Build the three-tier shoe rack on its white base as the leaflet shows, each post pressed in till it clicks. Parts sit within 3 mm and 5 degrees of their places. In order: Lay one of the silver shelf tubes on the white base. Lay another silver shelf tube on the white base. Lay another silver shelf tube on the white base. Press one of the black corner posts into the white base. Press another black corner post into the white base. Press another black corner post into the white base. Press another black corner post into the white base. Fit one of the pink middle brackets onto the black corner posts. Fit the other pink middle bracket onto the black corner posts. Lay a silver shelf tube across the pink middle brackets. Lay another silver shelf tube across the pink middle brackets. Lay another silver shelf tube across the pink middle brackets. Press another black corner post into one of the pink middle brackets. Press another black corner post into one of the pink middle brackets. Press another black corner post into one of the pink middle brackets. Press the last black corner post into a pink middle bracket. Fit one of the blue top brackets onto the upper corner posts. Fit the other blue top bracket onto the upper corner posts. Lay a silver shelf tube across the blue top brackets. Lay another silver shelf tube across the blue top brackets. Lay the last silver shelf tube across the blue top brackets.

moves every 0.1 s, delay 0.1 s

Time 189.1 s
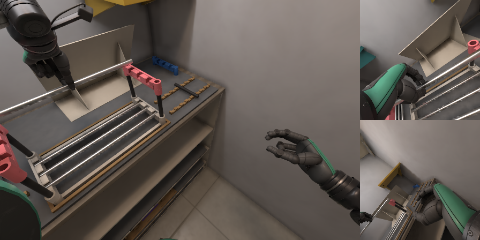C547 R555586313405500530530500595028t515526624i524568626m506568626r490540566l479540559e621551206 L416562345501600500574499433011t515467624i524441626m506441625r490457556l478458551e376520265 E514543

L499506500500498501500
L500504500500498501500
L500504500499499501500
L500505500498500501500t503485496m499506498
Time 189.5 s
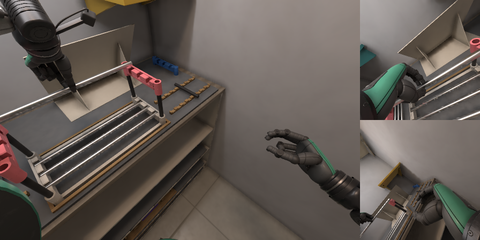C547 R555586313405500530530500595028t515526624i524568626m506568626r490540566l479540559e622551206 L416564345500600500576500435011t515467624i524441626m506441625r490457556l478458551e376519266 E514543

L500507500498500502500
L501507501
L502506502
L502505502
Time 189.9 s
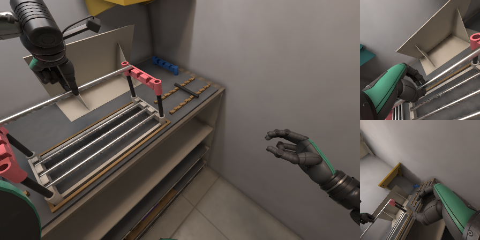C547 R555586313405500530530500595028t515526624i524568626m506568626r490540566l479540559e622551206 L416567345498600498576500435011t515467625i524441626m506441625r490457556l478458551e377515267 E514543

L502505501501500499500
L501505500501500498500
L500505499502500498500
L499505499
